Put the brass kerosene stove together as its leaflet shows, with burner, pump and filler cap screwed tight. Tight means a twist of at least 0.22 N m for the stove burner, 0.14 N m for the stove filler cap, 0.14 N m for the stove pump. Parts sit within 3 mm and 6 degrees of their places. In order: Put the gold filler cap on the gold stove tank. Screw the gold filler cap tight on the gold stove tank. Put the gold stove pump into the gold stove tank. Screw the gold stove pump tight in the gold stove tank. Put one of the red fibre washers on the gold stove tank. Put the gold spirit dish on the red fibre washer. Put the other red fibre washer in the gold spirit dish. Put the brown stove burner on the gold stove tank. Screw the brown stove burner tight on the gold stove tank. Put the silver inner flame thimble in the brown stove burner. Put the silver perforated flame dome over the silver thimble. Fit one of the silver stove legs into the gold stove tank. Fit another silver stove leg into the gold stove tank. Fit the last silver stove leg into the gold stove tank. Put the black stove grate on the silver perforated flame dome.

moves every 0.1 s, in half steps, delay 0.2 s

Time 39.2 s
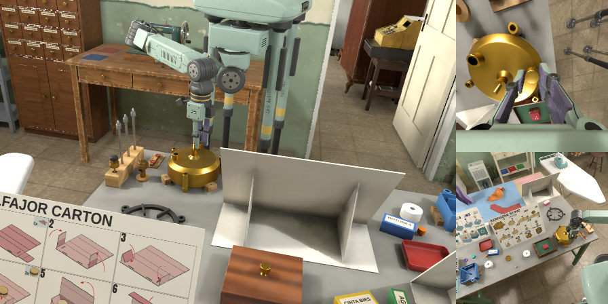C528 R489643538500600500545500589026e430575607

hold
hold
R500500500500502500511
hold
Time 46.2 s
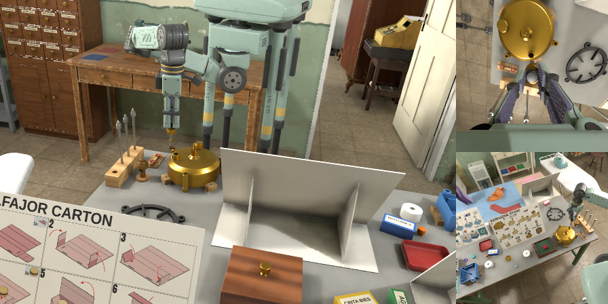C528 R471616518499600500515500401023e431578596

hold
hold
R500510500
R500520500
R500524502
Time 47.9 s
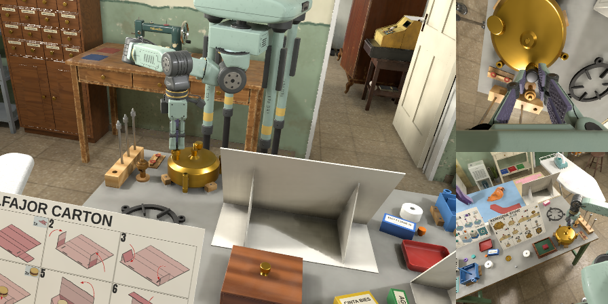C528 R472635519500600500522500402023e428588596

R502500500500438500500e504482502
R500498500498436500500
R500498502500436500500
R500500502500436500500
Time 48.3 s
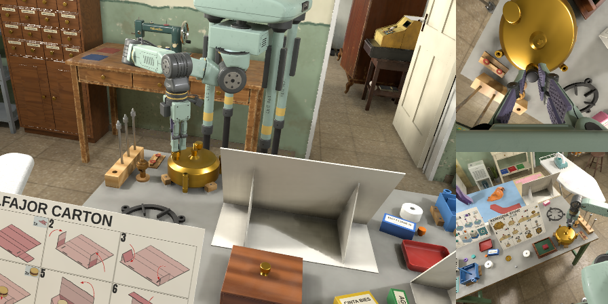C528 R472635519500600500561500421023e428588596

R500500502500434500500e500496504
R498500502500436500500e502482508
R498500500500436500500
R498500498500436500500
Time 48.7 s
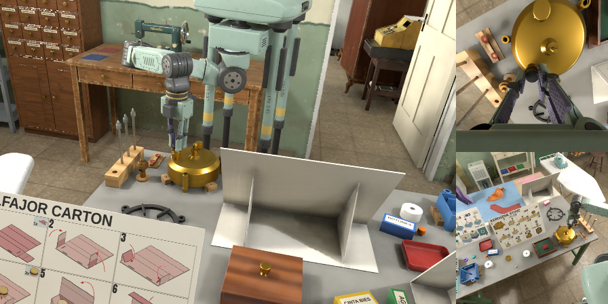C528 R472635519500600500590500456023e428588597

R498500498500436500500
R500500500500436500500
R500502500500442502500
R500502500500462500500
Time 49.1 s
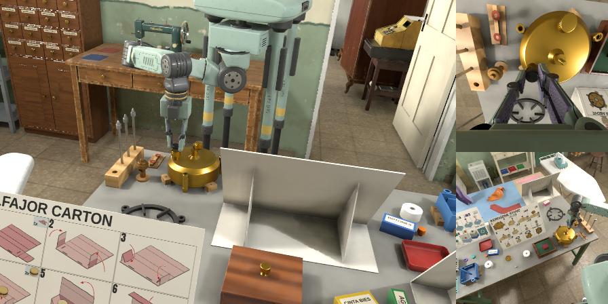C528 R472635519500600500600500501023e427592596

R500500500500484500500
hold
hold
R500504500
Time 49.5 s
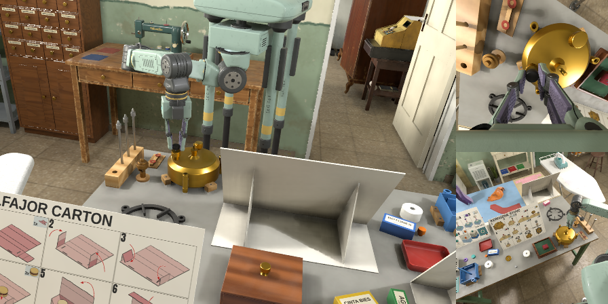C528 R472635519500600500597500523023e427593595

R500508500500508500500
R500506500500544500500
R500504500500586500500
R500504500500608500500e506464510
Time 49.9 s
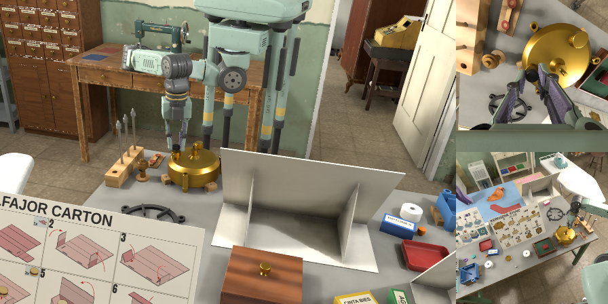C528 R472636519500600500598500519023e427592596

R500502500500616500500
R500502500500616500500
R500502500500614500500
R500502498500614500500
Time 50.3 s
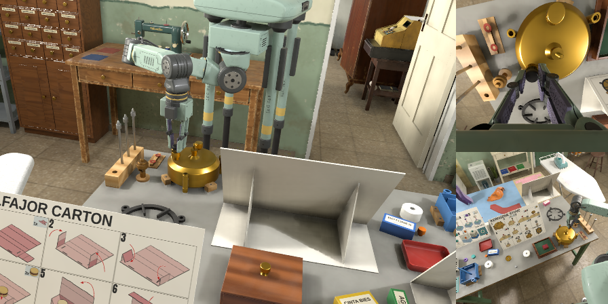C528 R472636519500600500584500447023e428585598

R500502498500616500500
R500502498500616500500e506478506
R500502500500612500500e502494502
R500502500500614500500e502494502
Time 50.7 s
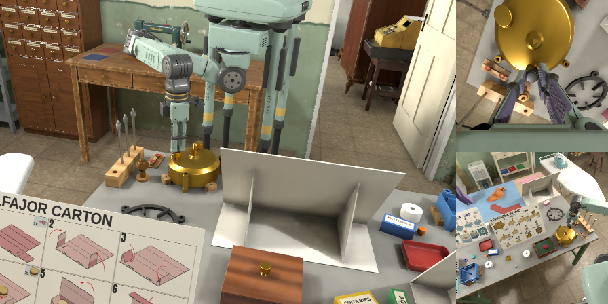C528 R472636519500600500510500400023e430579599

R500502500500616500500e500502500
R498502500500612500500
R498502500500614500500e498506498
R498502500500612500500e498502500
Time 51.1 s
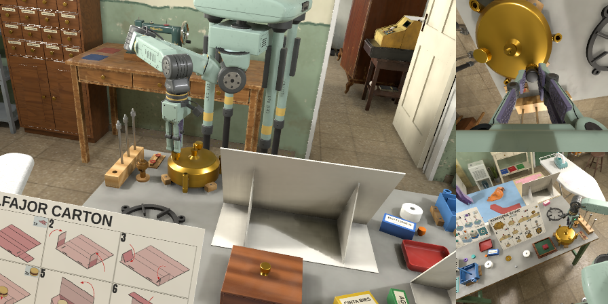C528 R472636519500600500442500418023e430578599

R498502500500614500500e498506498
R498502500500614500500e500500500
R498502500500614500500e502498500
R498502500500616500500e498506500
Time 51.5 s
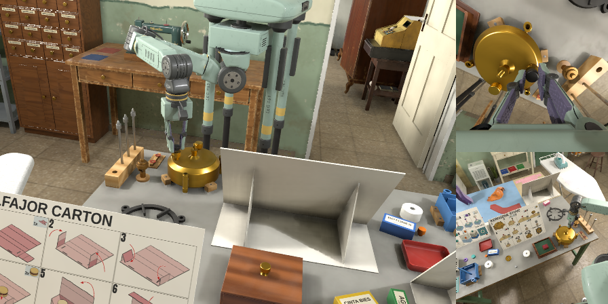C528 R472636519500600500401500484023e430578599

R500502500500614500500
R500502500500614500500e498504500
R500502502500614500500e500500502
R500502502500612500500e498506500
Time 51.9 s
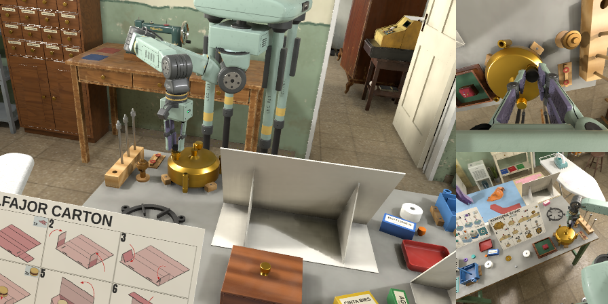C528 R472636519500600500421500561023e430578599

R500502502500614500500e498502502
R500500502500614498500e500498502
R500500502500614498500e500502500
R500500500500616500500
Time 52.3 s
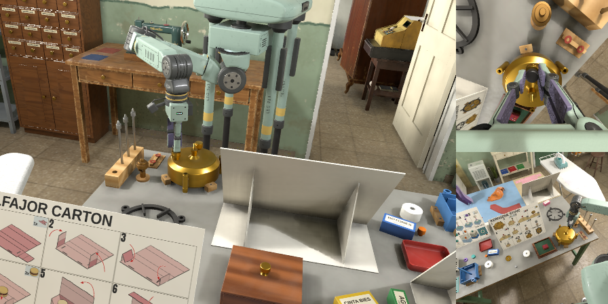C528 R472636519499600500488500599023e430578599

R500500500500608500500e508478504
R500500500500568500500
R500500500500528500500
hold
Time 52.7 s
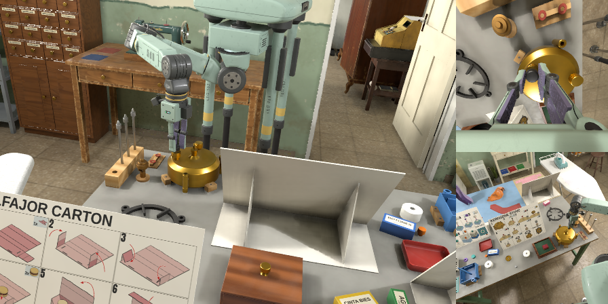C528 R472636519500600500560500580023e431575600

hold
R500500500500502500514
R500502500500496500500
R500502500500456500500
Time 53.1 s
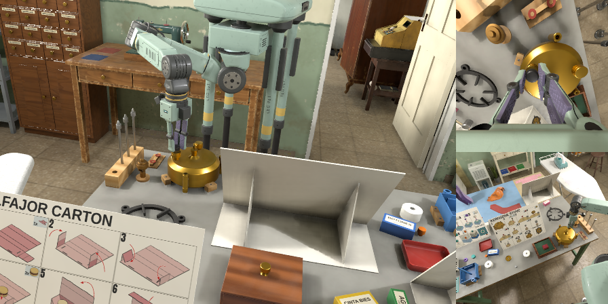C528 R472636519500600500565500576023e431575600

R500504500500414500500
R500504500500390500500
R502504500500386500500e486546490
R502504500500386500500
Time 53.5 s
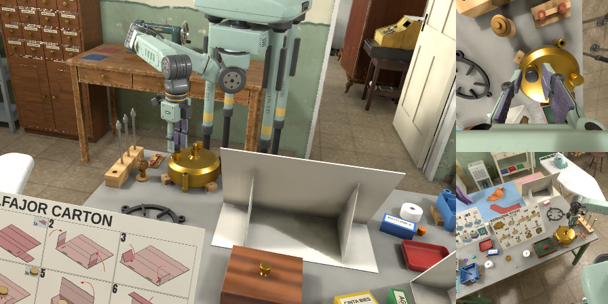C528 R472637519500600500531500595037e430580599

R500504500500384500500
R500504500500386500500
R500504500500384500500
R500504500500384500500
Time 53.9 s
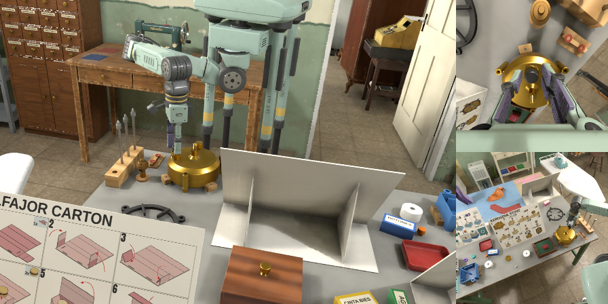C528 R472638519500600500452500588037e428588597

R500504498500384500500e498508498
R500504500500384500500
R500504500500386502500
R500504500498386500500e500504500
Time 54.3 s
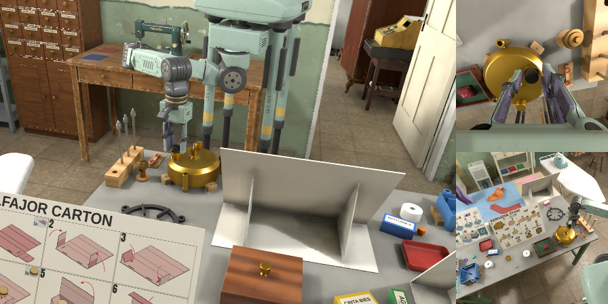C528 R472638519500600500403500524037e427591596

R500504500500382500500e500492506
R500504502500386500500
R502504500500384500500e498512498
R500504498500384500500e500496502
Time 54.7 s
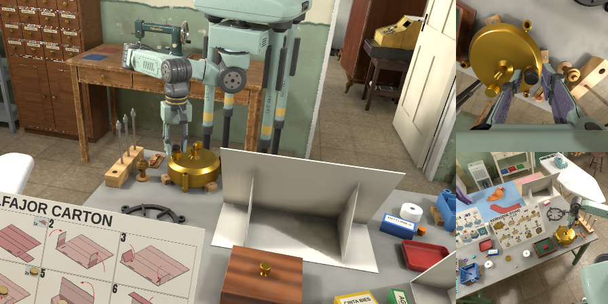C528 R472639519500600500416500445037e427593596

R500504500500384500500
R500504500500382500500
R500504500500384500500e500496502
R500504500500384500500
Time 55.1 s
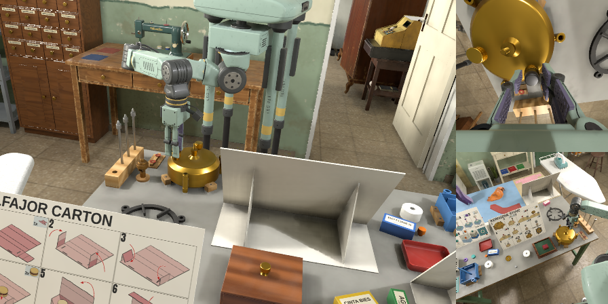C528 R472640519500600500482500402037e427595596

R500502500500386500500e500504498
R502504500500384500500e500504498
R500504500500384500500e502488502
R500504500500382500500
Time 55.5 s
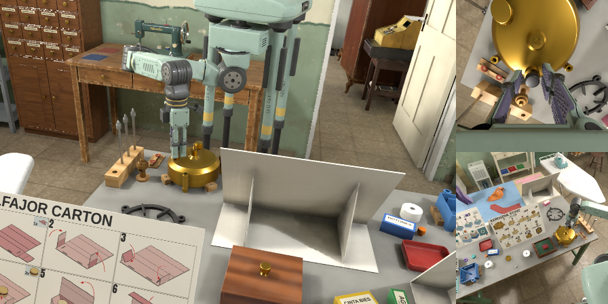C528 R472641519500600500559500419037e427594596

R500504500500386500500
R500506500500384500500
R500504500500392500482
R500502500500432500500
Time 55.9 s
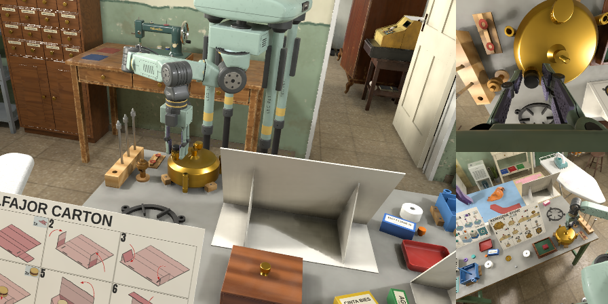C528 R472642519500600500599500489037e426597595

R500500500500482500500
R500500500500544500500
R502500500500590500500
R502500500500612500500
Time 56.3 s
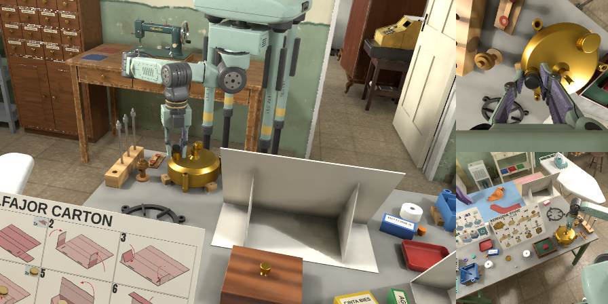C528 R472642519500600500597500525028e426598595

R502500500500616500500
R502500500500618500500
R502500500500616500500
R502500500500618500500
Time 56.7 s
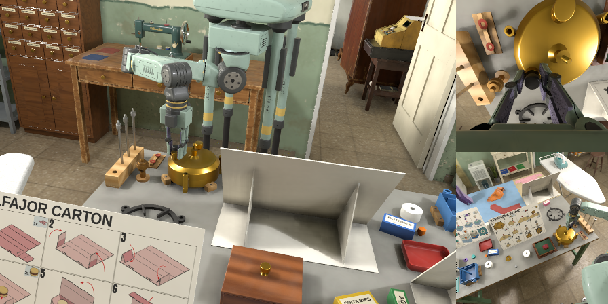C528 R472642519500600500587500450028e427593596

R502500498500616500500
R502500498500616500500
R500500498500616500500
R500500498500614500500
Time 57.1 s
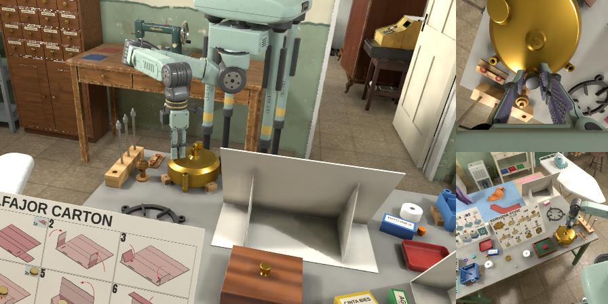C528 R472642519500600500521500402028e428587598

R500500498500618500500
R500500498500616500500
R500500500500616500500e502492502
R500500500500616500500
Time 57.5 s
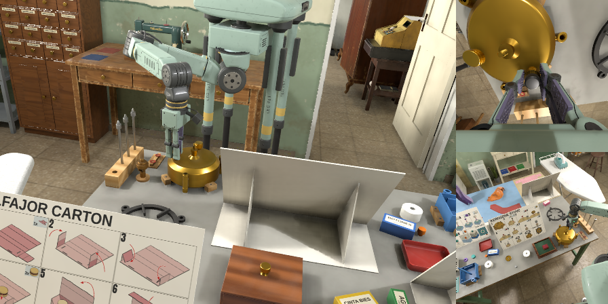C528 R472642519500600500443500418028e430579599

R500500500500616500500e498508498
R500500500500618500500e500502498
R500500500500618500500e498508498
R500500500500618500500e500502498
